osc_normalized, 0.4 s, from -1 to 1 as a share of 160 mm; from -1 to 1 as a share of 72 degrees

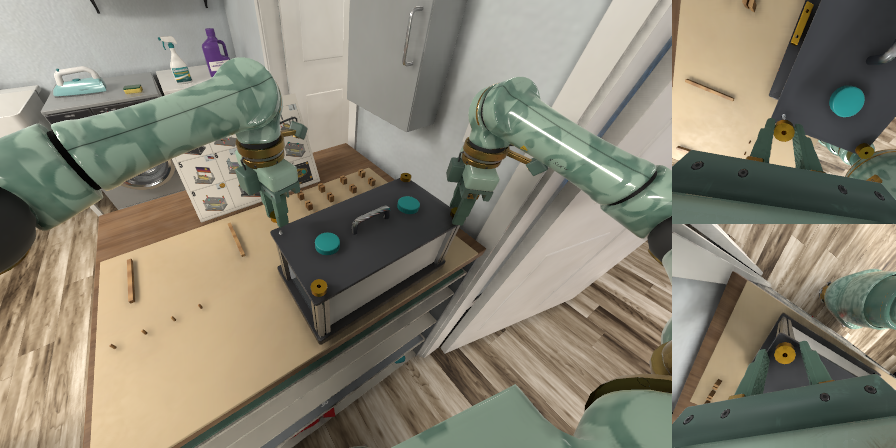R 421 -408 1057, 0 0 -100, -84 54 0, 44. L 501 -46 1090, 0 0 -100, -92 -38 0, 26. Base. Head -20 45. Camera 129 -28 1417, 67 -24 -70, -34 -94 0

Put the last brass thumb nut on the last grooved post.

[0.000, 0.000, 0.000, 0.000, 0.000, 0.000, 0.20, -0.002, 0.000, -0.023, 0.000, 0.000, 0.000, 0.71, 0.000, 0.000, 0.000, 0.000, 0.000]
